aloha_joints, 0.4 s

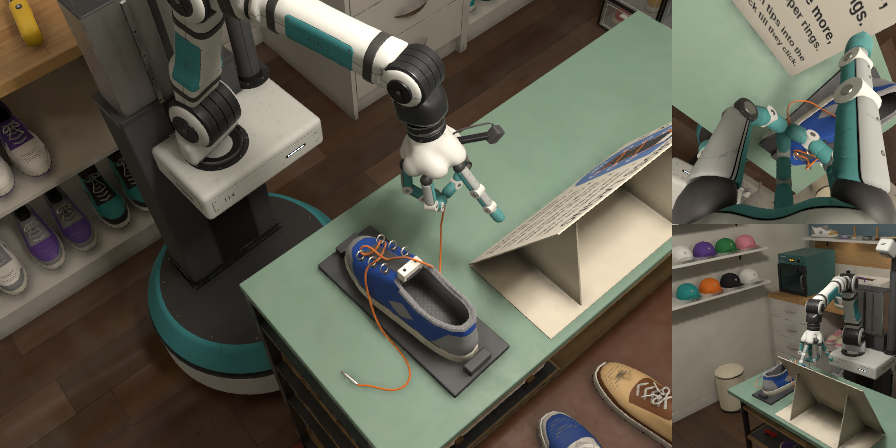R joints -14 9 88 0 69 110, 605 132 150, 23 5 -97, -10 -99 -8, 3, tips 0 -8 133, 97 -32 142, 6 7 133, -7 8 134, -102 -33 139. Torso joints 454. Base. Camera 1087 -420 1114, -48 33 -81, 66 75 -8
[-0.239, 0.154, 1.535, -0.006, 1.210, 1.921, 0.02, 0.000, -0.008, 0.133, 0.097, -0.032, 0.142, 0.006, 0.007, 0.133, -0.007, 0.008, 0.134, -0.102, -0.033, 0.139, 0.454, 0.000, 0.000, 0.000]

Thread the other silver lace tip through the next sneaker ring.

[-0.238, 0.150, 1.542, -0.018, 1.203, 1.913, 0.00, 0.000, -0.004, 0.130, 0.102, -0.033, 0.138, 0.002, 0.004, 0.130, -0.003, 0.004, 0.130, -0.102, -0.033, 0.139, 0.454, 0.000, 0.000, 0.000]
